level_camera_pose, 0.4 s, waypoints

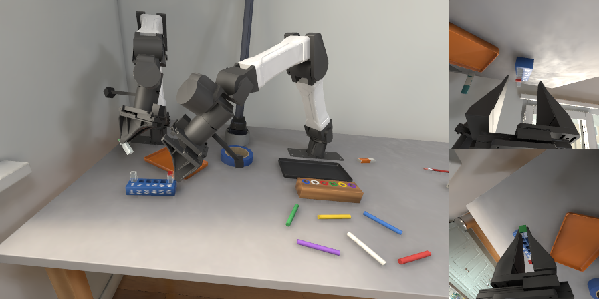R -257 255 549, -17 93 -32, 24 36 90, 12. L -85 296 469, -66 75 2, -4 -1 -100, 57. Camera 361, 3 44 90, 100 -7 0
R436564387483593468524536590012 L479574367434575502496499400057

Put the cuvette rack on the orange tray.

R436564387483593468524536590009 L472586366431572496506501400075
